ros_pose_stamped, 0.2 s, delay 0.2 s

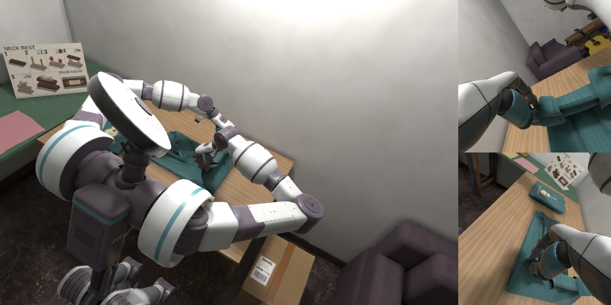R 540 -12 939, -4 -20 -98, 14 97 -21, 0, tips 22 51 152, 31 70 155, 6 68 153. L 753 -10 941, 4 -20 -98, -17 96 -20, 3, tips 23 -50 151, 30 -73 155, 6 -73 155. Base. Camera -288 -416 2027, 65 24 -72, 48 -86 15
right_pose: {position: {x: 0.5399, y: -0.0119, z: 0.9390}, orientation: {x: -0.073, y: -0.992, z: 0.103, w: 0.012}}
right_gripper: {position: 0.0000}
right_thumb: {thumb_x: 0.0218, thumb_y: 0.0507, thumb_z: 0.1517}
right_index: {index_x: 0.0315, index_y: 0.0705, index_z: 0.1547}
right_middle: {middle_x: 0.0061, middle_y: 0.0678, middle_z: 0.1531}
left_pose: {position: {x: 0.7529, y: -0.0104, z: 0.9405}, orientation: {x: -0.087, y: 0.991, z: -0.101, w: 0.012}}
left_gripper: {position: 0.0032}
left_thumb: {thumb_x: 0.0229, thumb_y: -0.0497, thumb_z: 0.1513}
left_index: {index_x: 0.0301, index_y: -0.0734, index_z: 0.1548}
left_middle: {middle_x: 0.0057, middle_y: -0.0731, middle_z: 0.1549}
base: {forward: 0.0000, left: 0.0000, turn_left: 0.000}

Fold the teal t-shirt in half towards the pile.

right_pose: {position: {x: 0.5381, y: 0.0545, z: 0.9404}, orientation: {x: -0.057, y: -0.990, z: 0.125, w: 0.009}}
right_thumb: {thumb_x: 0.0250, thumb_y: 0.0738, thumb_z: 0.1420}
right_index: {index_x: 0.0295, index_y: 0.0518, index_z: 0.1467}
right_middle: {middle_x: 0.0062, middle_y: 0.0626, middle_z: 0.1505}
left_pose: {position: {x: 0.7529, y: 0.0561, z: 0.9422}, orientation: {x: -0.070, y: 0.990, z: -0.122, w: 0.011}}
left_gripper: {position: 0.0004}
left_thumb: {thumb_x: 0.0243, thumb_y: -0.0710, thumb_z: 0.1426}
left_index: {index_x: 0.0291, index_y: -0.0550, index_z: 0.1475}
left_middle: {middle_x: 0.0060, middle_y: -0.0639, middle_z: 0.1504}
base: {forward: -0.0001, left: 0.0000, turn_left: 0.000}
